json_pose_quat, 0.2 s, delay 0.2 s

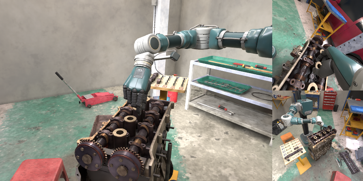R 507 22 805, 0 0 -100, 2 100 0, 14, tips 15 26 124, 15 67 126, 7 43 74, -10 40 66, -22 39 59. Base. Camera 340 568 1102, 30 -88 -37, -95 -32 1
{"arm": {"position": [0.507, 0.022, 0.805], "rotation": [0.001, -0.008, -1.000, 0.001], "gripper": 0.014, "thumb": [0.015, 0.026, 0.124], "index": [0.015, 0.067, 0.126], "middle": [0.007, 0.043, 0.074], "ring": [-0.010, 0.040, 0.066], "little": [-0.022, 0.039, 0.059]}, "base": [0.000, 0.000, 0.000]}

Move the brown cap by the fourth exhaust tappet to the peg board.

{"arm": {"position": [0.506, 0.038, 0.785], "rotation": [-0.002, 0.000, -1.000, 0.001], "gripper": 0.013, "index": [0.015, 0.066, 0.126], "middle": [0.006, 0.044, 0.074], "little": [-0.021, 0.039, 0.059]}}
